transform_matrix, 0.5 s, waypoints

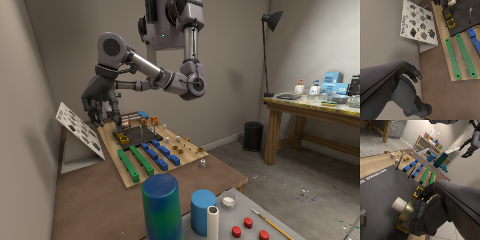R 327 -178 123, -3 1 -100, -1 100 1, 58, tips 15 9 125, 24 82 126, 5 83 125, -12 42 56, -28 40 51. L 450 343 298, 4 38 -93, -52 80 30, 65, tips 15 -7 125, 24 -86 125, 5 -87 125, -11 -40 66, -27 -37 60. Base. Camera 519 912 466, -48 -81 -32, -85 53 -5
right matrix: -1.000 -0.011 -0.026 0.327 -0.011 1.000 0.006 -0.178 0.026 0.006 -1.000 0.123; gripper: 0.058; thumb: 0.015 0.009 0.125; index: 0.024 0.082 0.126; middle: 0.005 0.083 0.125; ring: -0.012 0.042 0.056; little: -0.028 0.040 0.051
left matrix: -0.853 -0.520 0.042 0.450 -0.469 0.800 0.376 0.343 -0.229 0.301 -0.926 0.298; gripper: 0.065; thumb: 0.015 -0.007 0.125; index: 0.024 -0.086 0.125; middle: 0.005 -0.087 0.125; ring: -0.011 -0.040 0.066; little: -0.027 -0.037 0.060
base: 0.000 0.000 0.000

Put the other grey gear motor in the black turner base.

right matrix: -1.000 -0.002 -0.008 0.334 -0.002 1.000 0.006 -0.191 0.008 0.006 -1.000 0.153; gripper: 0.059; thumb: 0.015 0.010 0.125; index: 0.024 0.083 0.126; middle: 0.005 0.082 0.125; ring: -0.011 0.040 0.066; little: -0.027 0.038 0.059
left thumb: 0.015 -0.007 0.124; index: 0.024 -0.086 0.126; middle: 0.005 -0.088 0.125; ring: -0.011 -0.040 0.065
